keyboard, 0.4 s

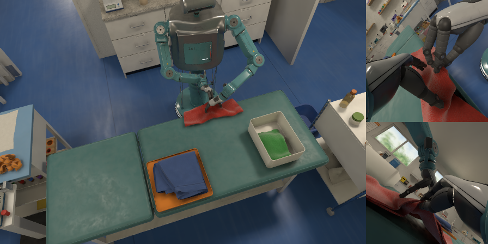R 114 1484 1130, 24 54 -81, 15 -84 -51, 0, tips 14 36 125, 22 50 126, 2 49 125. L 123 1509 1084, 1 100 1, 96 -1 28, 96, tips 15 12 123, 21 -106 124, 4 -106 125. Base. Camera 2253, -6 84 54, 100 7 0

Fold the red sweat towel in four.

L> f21
